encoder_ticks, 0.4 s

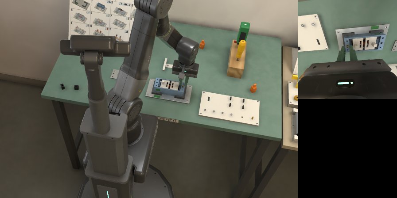R joints 25 32 113 0 35 155, 350 -208 86, 0 0 -100, 1 100 0, 13. Torso joints 509. Base. Camera -758 -253 1432, 59 11 -80, 20 -98 2
2334,2407,3334,2047,2450,3814,13,509,0,0,2048

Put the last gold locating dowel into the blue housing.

2396,2396,3298,2047,2499,3719,20,509,0,0,2048
